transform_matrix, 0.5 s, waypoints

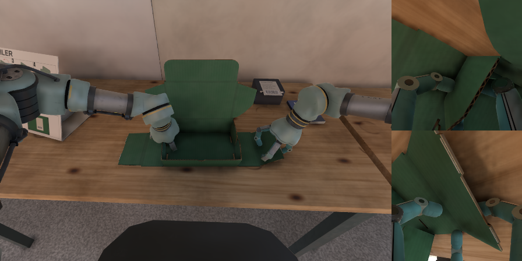R 521 -224 13, -1 36 -93, -85 -50 -18, 47, tips 0 -31 132, 27 16 133, -27 16 133. L 571 117 6, 38 0 -93, 81 -48 33, 1, tips 0 7 131, 11 -5 131, -6 -3 130. Base. Head 2 45. Camera 104 1 524, 71 2 -70, 3 -100 0
right matrix: 0.527 -0.850 -0.014 0.521 -0.790 -0.496 0.360 -0.224 -0.313 -0.178 -0.933 0.013; gripper: 0.047; thumb: 0.000 -0.031 0.132; index: 0.027 0.016 0.133; middle: -0.027 0.016 0.133
left matrix: 0.449 0.810 0.376 0.571 0.875 -0.484 -0.002 0.117 0.180 0.330 -0.926 0.006; gripper: 0.001; thumb: 0.000 0.007 0.131; index: 0.011 -0.005 0.131; middle: -0.006 -0.003 0.130
base: 0.000 0.000 0.000
head: 0.033 0.778

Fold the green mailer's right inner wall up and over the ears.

right matrix: 0.526 -0.850 -0.015 0.517 -0.799 -0.501 0.333 -0.197 -0.290 -0.163 -0.943 0.032; index: 0.028 0.016 0.133; middle: -0.028 0.016 0.132
left matrix: 0.444 0.820 0.362 0.571 0.877 -0.480 0.010 0.118 0.182 0.313 -0.932 -0.007; thumb: 0.000 0.002 0.127; index: 0.000 0.000 0.126; middle: 0.000 0.000 0.126
base: 0.000 0.000 -0.001
head: 0.032 0.777
